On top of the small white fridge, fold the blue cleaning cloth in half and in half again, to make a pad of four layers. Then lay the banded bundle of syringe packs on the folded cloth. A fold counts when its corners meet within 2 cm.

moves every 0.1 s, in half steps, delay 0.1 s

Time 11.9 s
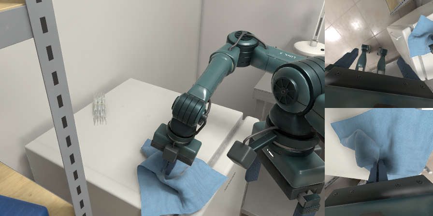C533 R504650396479597510591523466003e557585453 L544602329500600500475500597110e582565266

R483496531502468493500
R483496529502468493500
R483498529502468493500
R484500529500468494500
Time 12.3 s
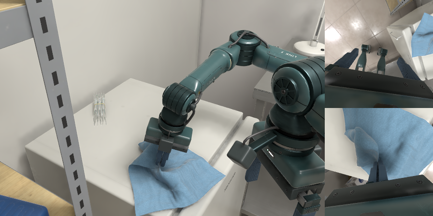C533 R500649403482598506598518489003e559586455 L544602329500600500475500597110e582565266

R483500529500466494500
R483500529502466493500
R483500529502468493500
R484502529500468494500e502494501
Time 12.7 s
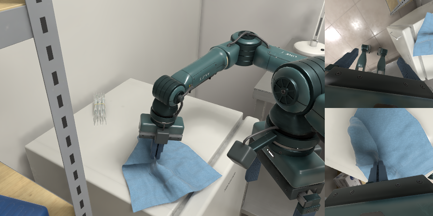C533 R496649409486599503598513515003e560587457 L544602329500600500475500597110e582565266

R483504531501468496500e500496500
R483504529503468495500
R484508529502466493500
R483508529502466493500
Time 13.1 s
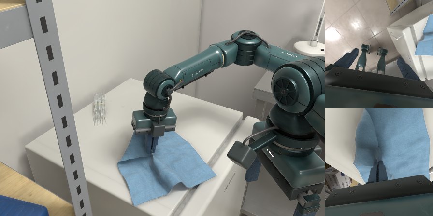C533 R492650415490600501592509538003e560587456 L544602329500600500475500597110e582566266

R483508529502468493500
R484508527502468493500
R484510529502466493500
R483510529500468494500
